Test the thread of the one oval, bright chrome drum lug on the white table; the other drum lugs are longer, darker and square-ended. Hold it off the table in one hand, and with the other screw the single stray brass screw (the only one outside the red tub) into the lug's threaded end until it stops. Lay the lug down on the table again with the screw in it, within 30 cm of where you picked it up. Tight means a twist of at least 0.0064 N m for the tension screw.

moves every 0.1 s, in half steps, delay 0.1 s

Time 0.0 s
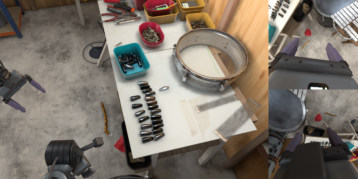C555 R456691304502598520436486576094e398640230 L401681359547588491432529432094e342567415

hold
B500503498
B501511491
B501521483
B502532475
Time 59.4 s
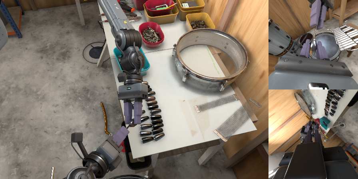C555 R492658318544540580447584487013e411587223 L499666327501540408416550521027e463615455

R500500500500500500497
hold
hold
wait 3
R500500500520518537500
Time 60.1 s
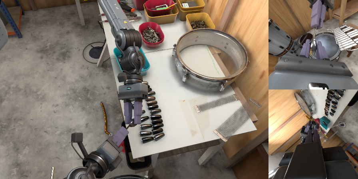C555 R492658318544540580447584487007e411587223 L499666327501540408416550521027e463615455

R500500500540538575500
R500500500546544586500
R500500500548544587500e490520496
R500500500548544587500
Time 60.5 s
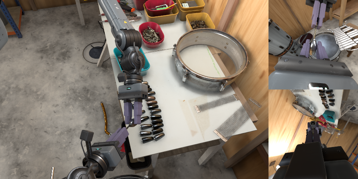C555 R492658318544541580416551520007e409591222 L499666327501540408416550521027e463615455

R500502500548544587500
R500502500548544587500e490520496
R500500500548544587500
R499500501548542587500
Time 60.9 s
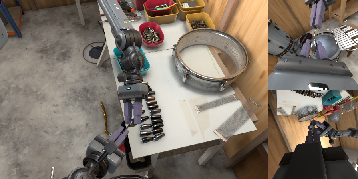C555 R492658318544541580424469557007e406596221 L499666327501540408416550521027e463615455

R499500501548542587500e493516499
R499500501548544587500
R499500501548544587500
R497502500548544587500e494514500
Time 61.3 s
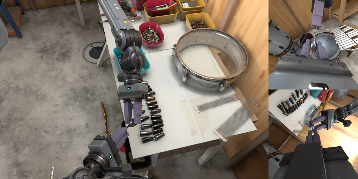C555 R492658318544540580476419554007e404600221 L499666327500540408416550522027e463615455

R499500501548544587500
R499500501548542587500
R499500501548542587500
R500500500548544587500
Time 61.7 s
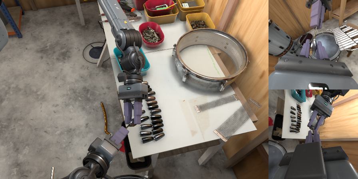C555 R492658318544540580548414517007e403604221 L499666327500540408416550522027e463615455

R500500500548544587500
R500500500548544587500e496512502
R500500500548544587500
R500500500548542587500
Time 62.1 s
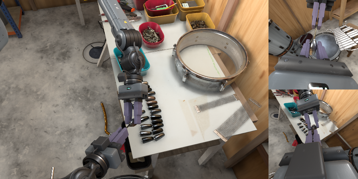C555 R492658318544540580589466468007e401608221 L499666327501540408416550521027e463615455

R500500500549542588500
R500500500548544587500
R500500500548544587500e494514503
R500500500548544587500
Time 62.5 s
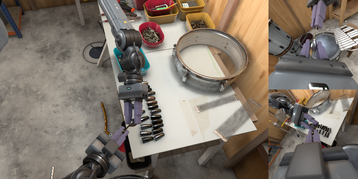C555 R492658318544540580570540441007e399612222 L499666327501540408416550521027e463615455

R501500499548544587500
R501500499548544587500
R501500499548544587500e496516504
R501500499548544587500
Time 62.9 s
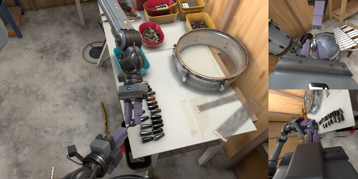C555 R492658318544540580505588453007e398617223 L499666327501540408416550521027e463615455

R500500500545540582509
R500500500528524550500
hold
R500500500501502501500
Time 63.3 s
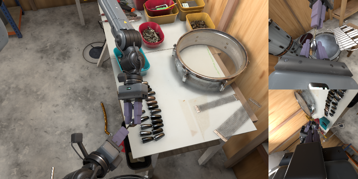C555 R492658318543540581447584486007e397620224 L499666327501540408416550521027e463615455

hold
hold
hold
hold
R500500500480482463500
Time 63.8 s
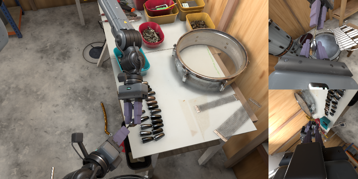C555 R492658318544540580447584488016e396620224 L499666327501540408416550521027e463615455

R500500500459462424500e508478494
R500500500452456413500
R501498499452456413500
R500500500452458413500
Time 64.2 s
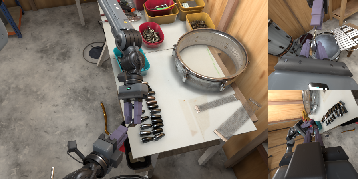C555 R492658318544540581503589454016e397617223 L499666327501540408416550521027e463615455

R500500500452458413500e508478494
R500500500451456414500
R501498499452456413500
R500500500452456413500
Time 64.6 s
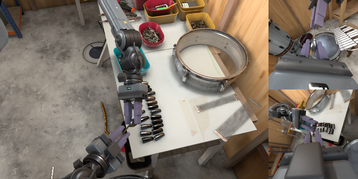C555 R492658318544540580569543441016e399612222 L499666327501540408416550521027e463615455

R499500501452456413500e508478497
R499500501452456413500
R500500500452458413500
R500500500452458413500
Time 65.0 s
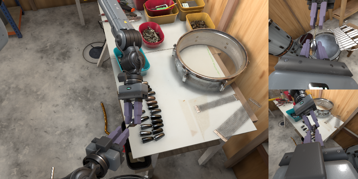C555 R492658318544540580589468467016e401608221 L499666327501540408416550521027e463615455

R500500500452456413500e510478498
R500500500452456413500
R501500499452456413500
R500500500452456413500
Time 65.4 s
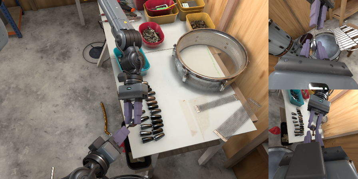C555 R492658318544540580550415515016e402604221 L499666327501540408416550521027e463615455

R500500500452456413500e510482501
R499500501452456413500
R500498500452456413500
R500500500454456414500e508478500
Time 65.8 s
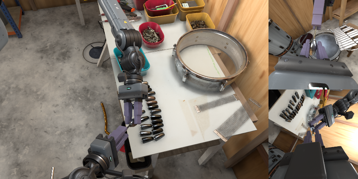C555 R492658318544540580478418553016e404600221 L499666327501540408416550521027e463615455

R500500500454456414500
R500500500454458411500
R500500500454458411500e513476504
R500500500452456413500
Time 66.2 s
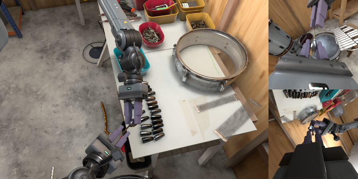C555 R492658318544540580421475556016e406596221 L499666327501540408416550521027e463615455

R501498501452456413500
R500500500452456413500
R500502500452456413500
R500500500452456413500
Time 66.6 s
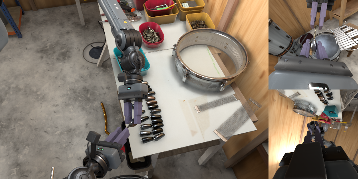C555 R492658318544540581415549522016e409591222 L499666327501540408416550521027e463615455

R500500500455460418500
R500500500472476450500
R500500500491492483500
hold
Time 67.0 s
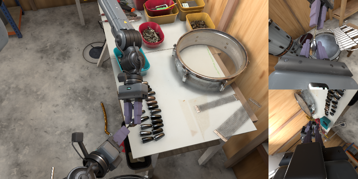C555 R492658318544540580447584487016e411588223 L499666327501540408416550521027e463615455

R500500500500500500497
hold
hold
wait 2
R500500500501500501497
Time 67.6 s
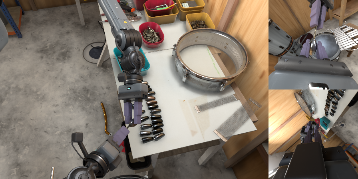C555 R492658318544540580447584487013e411588223 L499666327501540408416550521027e463615455

hold
R500500500500500500497
hold
hold
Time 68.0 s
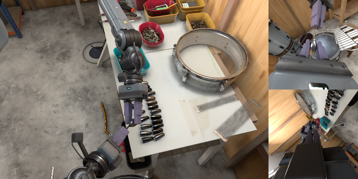C555 R492658318544540581447584487007e411588223 L499666327501540408416550521027e463615455

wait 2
R500500500520518537500e497500497
R500500500540538575500
R500500500546544586500
R500500500548544587500
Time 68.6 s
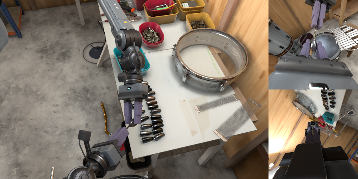C555 R492658318544540580420559514007e410589223 L499666327501540408416550521027e463615455

R500500500548544587500
R500500500548544587500e490518496
R500500500548542587500
R500500500548542587500
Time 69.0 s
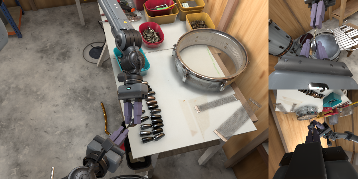C555 R492658318544540580416487553007e407594222 L499666327501540408416550521027e463615455

R499502501548544587500e491516498
R497502500548544587500
R499500501548544587500
R499500501548544587500
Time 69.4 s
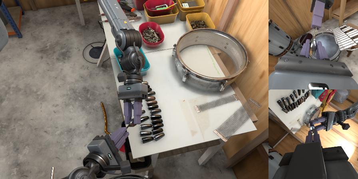C555 R492658318544540580467424556007e405598221 L499666327500540408416550522027e463615455

R499500501548542587500
R499500501548542587500e494514500
R500500500548544587500
R500500500548544587500
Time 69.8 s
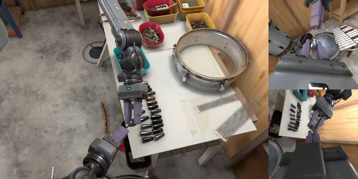C555 R492658318544540580540411523007e403603221 L499666327500540408416550522027e463615455

R497500500548544587500
R499500501548542587500e493516502
R500500500548542587500
R500500500548544587500
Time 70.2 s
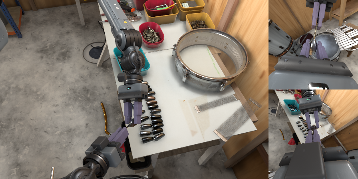C555 R492658318544540580587457474007e401607221 L499666327501540408416550521027e463615455

R500500500548544587500e493514502
R500500500548544587500
R500498500548542587500
R500500500548542587500
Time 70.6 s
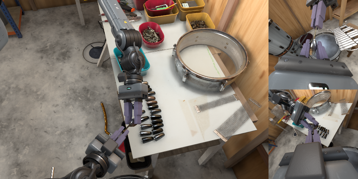C555 R492658318544540580576531443007e400611222 L499666327501540408416550521027e463615455

R500500500548544587500e494516503
R500500500548544587500
R501500499548544587500
R501500499548544587500
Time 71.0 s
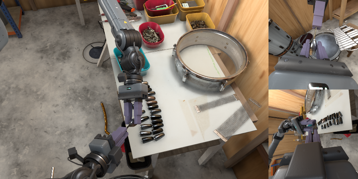C555 R492658318544540580515585449007e398615223 L499666327501540408416550521027e463615455

R501500499548544587500e493516505
R500500500545540582509
R500500500528526550500
hold
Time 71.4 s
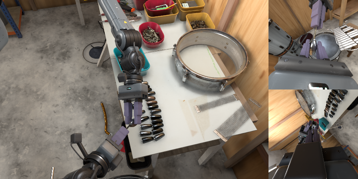C555 R492658318544540581449585485007e397619224 L499666327501540408416550521027e463615455

hold
R500500500500500500500
hold
hold
hold
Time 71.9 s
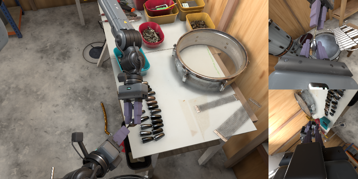C555 R492658318544540580446584487016e396620224 L499666327501540408416550521027e463615455

R500500500480480463500
R500500500460462425500e507478493
R501500499452458413500
R500498500452456413500
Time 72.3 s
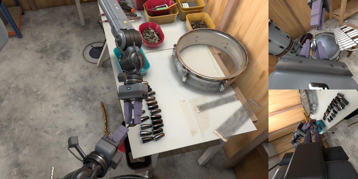C555 R492658318544540581484592463016e397618224 L499666327501540408416550521027e463615455

R500500500452456413500
R501500499452456413500
R500500500452456413500e508476494
R500500500452458413500
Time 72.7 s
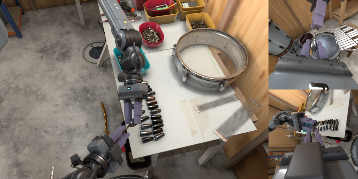C555 R492658318544540581555559441016e399614223 L499666327501540408416550521027e463615455

R500500500452458413500
R500500500452456413500
R500500500452456413500e508480497
R500500500452456413500
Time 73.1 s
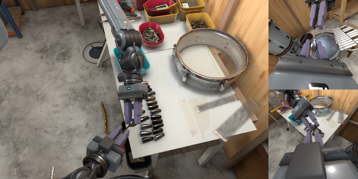C555 R492658318544540581590487458016e400610222 L499666327501540408416550521027e463615455

R500500500452456413500
R500500500452458413500
R500500500452458413500e510478498
R500500500452456413500
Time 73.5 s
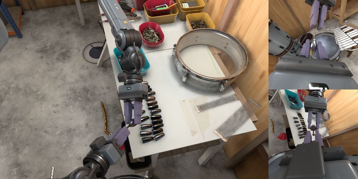C555 R492658318544540580565424502016e402606221 L499666327501540408416550521027e463615455

R500498500452456413500
R499500501452456413500
R499500501452456413500e510478501
R500500500452456413500
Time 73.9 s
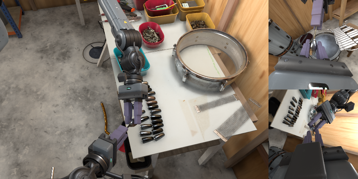C555 R492658318544540580488414550016e404600221 L499666327501540408416550521027e463615455

R501498499452456413500
R500500500454458414500
R500500500452456413500e511478502
R500500500452456413500
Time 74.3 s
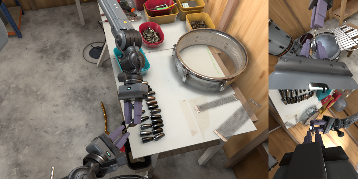C555 R492658318544540580432457559016e406597221 L499666327501540408416550521027e463615455

R500500500452456413500
R499500501452456413500
R500500500452456413500e516474506
R500500500452456413500
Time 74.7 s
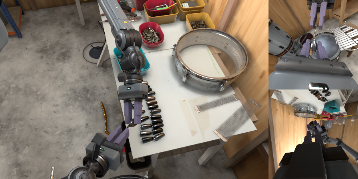C555 R492658318544540580411532533016e408593222 L499666327501540408416550521027e463615455

R500498500454456414500
R500500500457460420500
R500502500472476450500
R500500500491492483500
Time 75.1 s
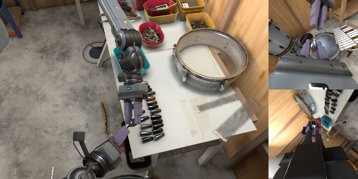C555 R492658318544540580444582490016e411588223 L499666327501540408416550521027e463616455

hold
R500500500500500500497
hold
hold
hold
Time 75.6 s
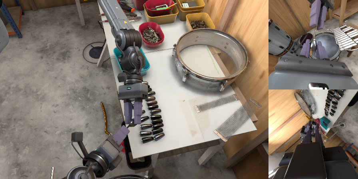C555 R492658318544540580447584487016e411588223 L499666327501540408416550521027e463616455

R500500500500500500497
hold
R500500500500500500497
hold
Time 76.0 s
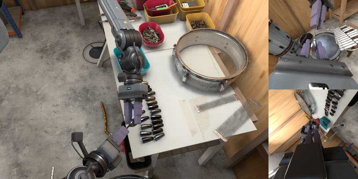C555 R492658318544540580447584487010e411588223 L499666327501540408416550521027e463616455

hold
hold
R500500500521518539500
R500500500541538576500
R500500500546544586500e490520496
